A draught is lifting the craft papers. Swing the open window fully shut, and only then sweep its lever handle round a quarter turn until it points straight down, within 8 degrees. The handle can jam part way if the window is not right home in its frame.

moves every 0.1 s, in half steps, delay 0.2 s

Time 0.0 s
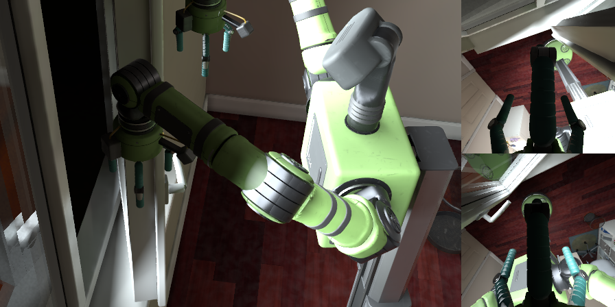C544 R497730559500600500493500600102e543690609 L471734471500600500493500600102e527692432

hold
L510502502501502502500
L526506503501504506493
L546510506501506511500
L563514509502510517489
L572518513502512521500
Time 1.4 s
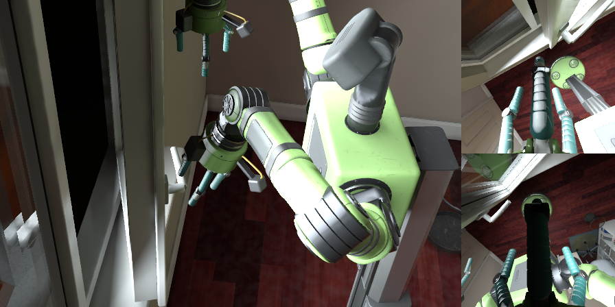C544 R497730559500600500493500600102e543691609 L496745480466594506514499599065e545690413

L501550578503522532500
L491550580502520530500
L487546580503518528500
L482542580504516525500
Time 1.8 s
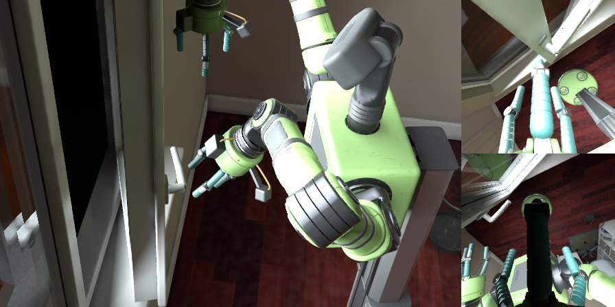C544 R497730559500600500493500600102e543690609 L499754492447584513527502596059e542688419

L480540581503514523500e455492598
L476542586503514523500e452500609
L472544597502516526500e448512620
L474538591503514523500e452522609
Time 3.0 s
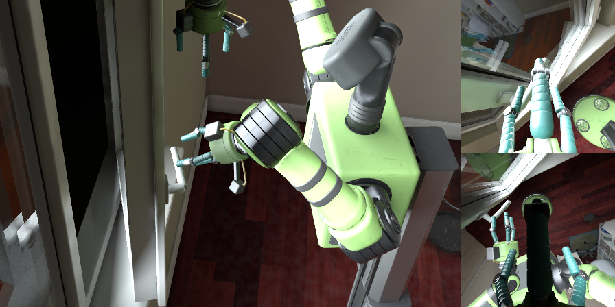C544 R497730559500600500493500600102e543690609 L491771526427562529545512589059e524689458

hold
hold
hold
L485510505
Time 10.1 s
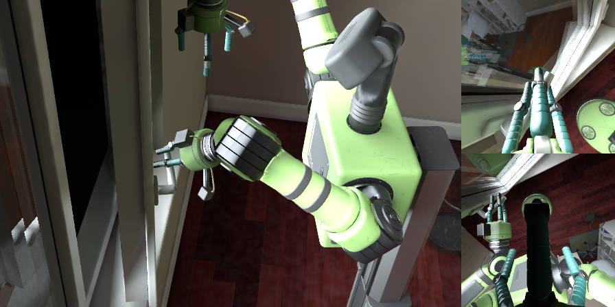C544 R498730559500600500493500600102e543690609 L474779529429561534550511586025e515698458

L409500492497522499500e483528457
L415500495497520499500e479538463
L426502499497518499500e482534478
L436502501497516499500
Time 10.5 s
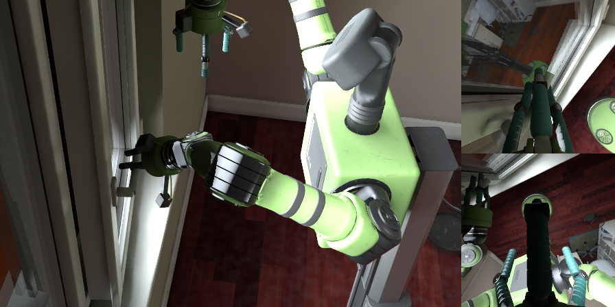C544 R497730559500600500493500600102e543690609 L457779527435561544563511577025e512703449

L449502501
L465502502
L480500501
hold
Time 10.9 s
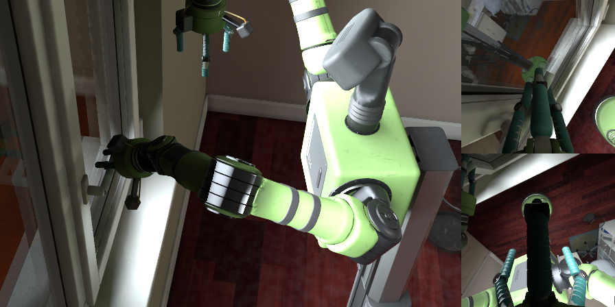C544 R497730559500600500493500600102e543690609 L446779527439561551570511571025e510708446

hold
hold
L480512501484500504500e504486534
L481524498469500504500e506480557
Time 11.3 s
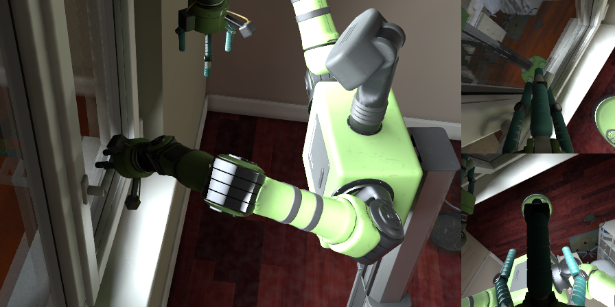C544 R498730559500600500493500600102e543691609 L446779527439562550570511571025e510708447

L479536495453500505500e507478577
L480550492444500504500e505484582
L480562487439500504500e499502574
L480564483439502504500e491520563
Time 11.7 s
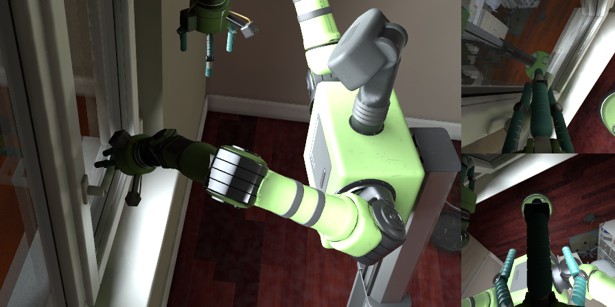C544 R499729558499600500493500600102e543690609 L446779527437564544569519570027e510707451

L479564477439502504500e484536553
L479562472441500503500e480544546
L478558469441500503500e479548544
L479554466442500500500e482546545
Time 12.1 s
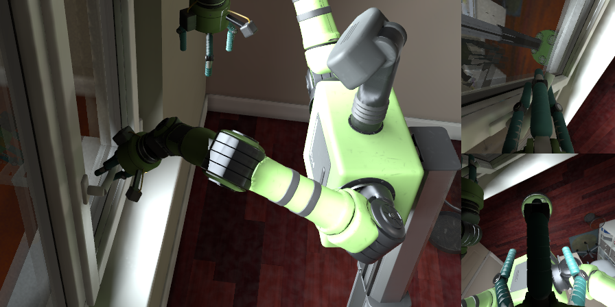C544 R499730559499600500493500600102e543690609 L446786526434572521567544560028e509708460

L479552462442500500500e483550542
L479550457440500501500e483556538
L479546453441498503500e483560533
L480542452443498502500e487556536
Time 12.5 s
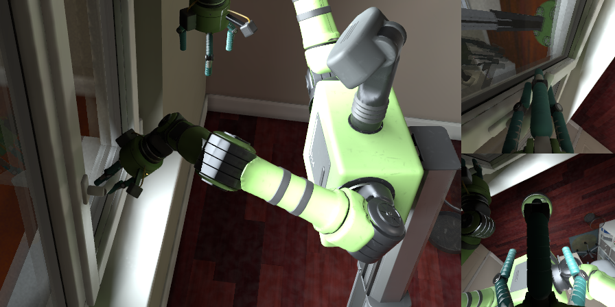C544 R499730559499600500493500600102e543690609 L445791523432573502565559547028e506714466

L480538447443498502500e488554535
L481534445441498503500e489558532
L482530442441498503500e492556529
L483526439441496503500e495556530
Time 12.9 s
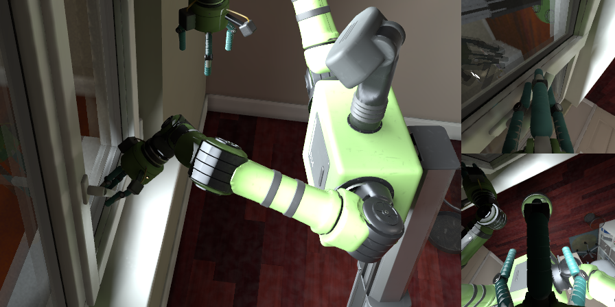C544 R498730560499600500493500600102e543690609 L445797518429567479563574524028e504723471

L484522436440496501500e496558527
L484516436441496503500e496556524
L486512436441496503500e499550525
L488506435443494502500
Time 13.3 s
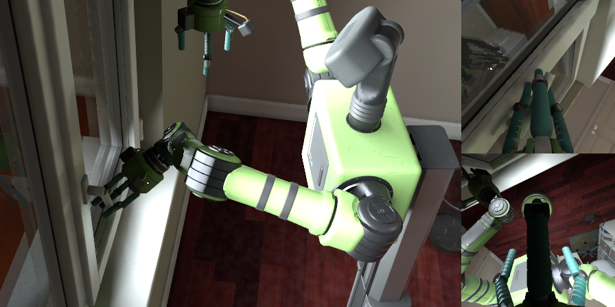C544 R498730560500600500493500600102e543690609 L444800512427556461560580502028e502732475

L488502436445494503500
L489498443452494502500e504526522
L489498452464494500500e501526511
L492496462475494499500
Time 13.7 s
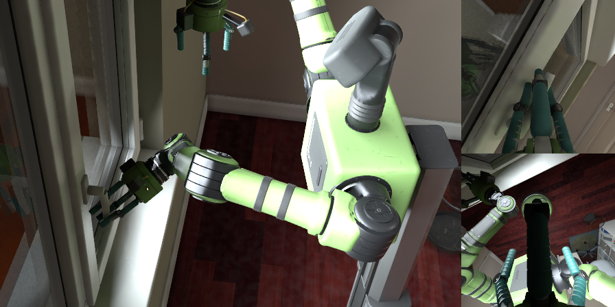C544 R497730560500600500493500600102e543690609 L443801506425541448557580480028e503738478

hold
hold
hold
hold
L495498485493496499518
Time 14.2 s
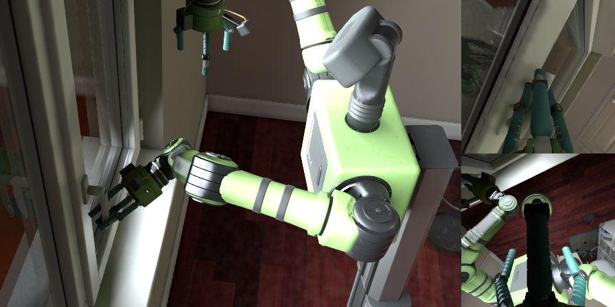C544 R497730560500600500493500600102e543690609 L443801504425537445556579474028e503740479

L499498498497500499500
L508498507500500500500
L520490521
L541482533
L559474542497500499525
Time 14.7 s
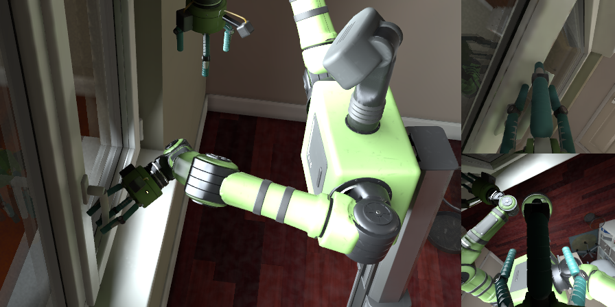C544 R497730559500600500493500600102e543690609 L443801503424537446556579475046e503740480

L576470545
L583470541500500500540
L577474533500498500530e512490523
L564480526e507500514
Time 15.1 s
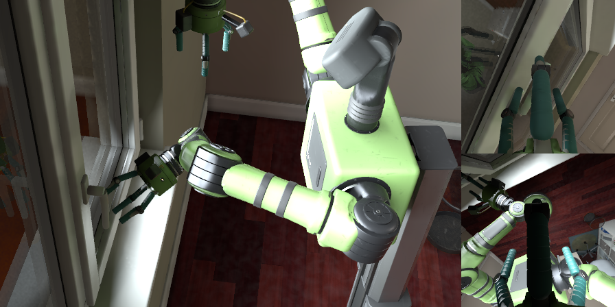C544 R497730560500600500493500600102e543690609 L453797511424537446556578474072e505737484

L539488516e502510508
hold
hold
hold
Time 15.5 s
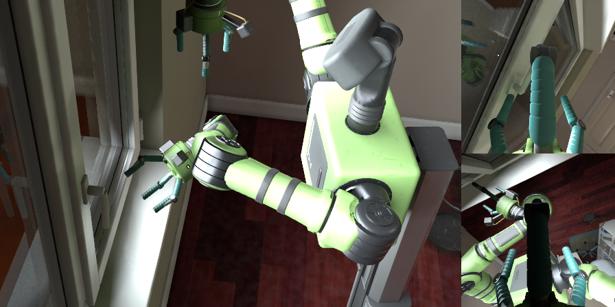C544 R497730559500600500493500600102e543690609 L466793516425537446556579475102e506736487

hold
hold
hold
hold
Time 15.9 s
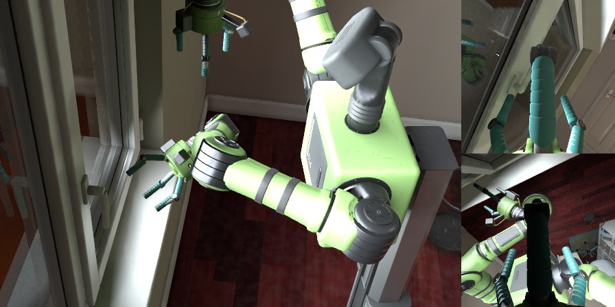C544 R497730559500600500493500600102e543690609 L466793516425537445557578475102e506737487

hold
L500500500
hold
L502500499
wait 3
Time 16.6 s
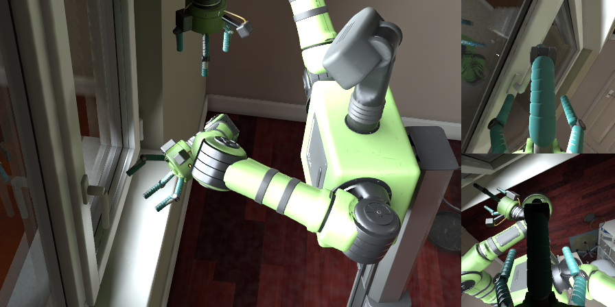C544 R497730559500600500493500600102e543690609 L466793516425537445557578475102e506737487

hold
hold
hold
hold
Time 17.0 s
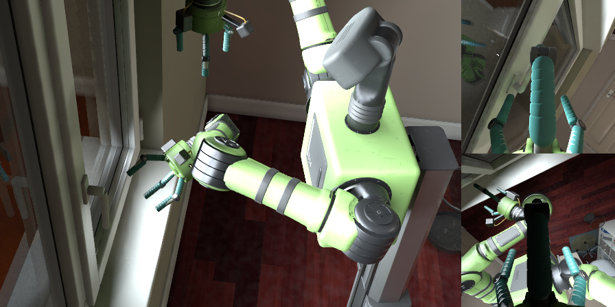C544 R497730559500600500493500600102e543690609 L466793516425537445557578475102e506737487

hold
hold
hold
hold
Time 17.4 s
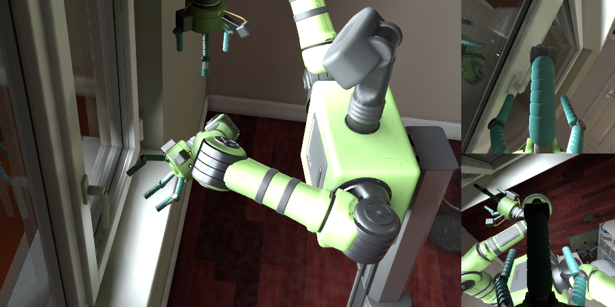C544 R497730559500600500493500600102e543690609 L466793516425537445557578475102e506737487

done
